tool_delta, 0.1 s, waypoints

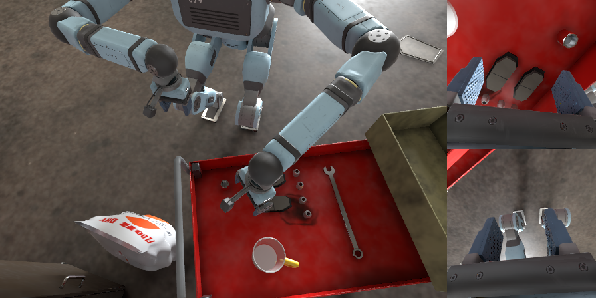R -170 586 452, 0 100 -3, -97 1 25, 58. L 43 671 202, -15 99 -3, -45 -4 89, 94. Camera 1511, -4 89 46, 100 5 0

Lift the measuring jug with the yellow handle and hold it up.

R546425539504515478500 L476422453497531510500
